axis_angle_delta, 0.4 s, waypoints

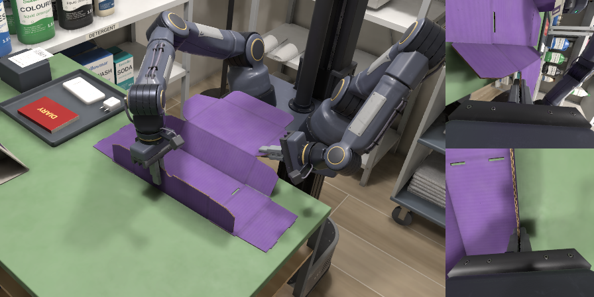R 614 -39 40, -3 14 -99, 100 5 -3, 3. L 377 113 72, 2 -91 -41, 3 -41 91, 2. Base. Camera 1268 599 881, -64 -44 -63, -62 78 8

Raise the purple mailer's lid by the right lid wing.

right position: -0.2 -0.1 -0.5; rotation: 0.05 0.00 1.00 0.5; gripper: 0.0
left position: 0.0 0.6 0.2; rotation: 0.91 -0.42 0.02 0.5; gripper: 1.3
base: 0.0 0.0 0.0
